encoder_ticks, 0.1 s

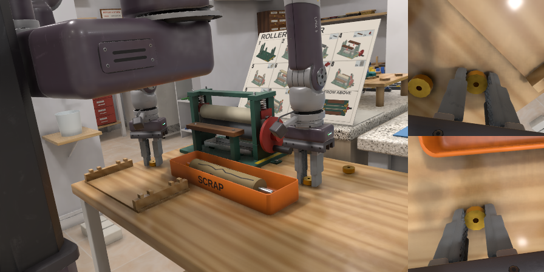R joints 7 52 45 78 1 4 -1, 392 -229 15, 0 0 -100, 11 99 0, 24. L joints 4 64 22 108 0 -14 19, 328 209 17, -1 0 -100, -39 92 0, 26. Torso joints 863. Base. Camera -287 -520 324, 73 63 -26, 63 -77 -10
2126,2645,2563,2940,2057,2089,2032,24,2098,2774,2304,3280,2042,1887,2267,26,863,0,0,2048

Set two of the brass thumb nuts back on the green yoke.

2124,2571,2564,2996,2056,2106,1943,0,2098,2718,2302,3325,2040,1901,2312,0,863,0,0,2048
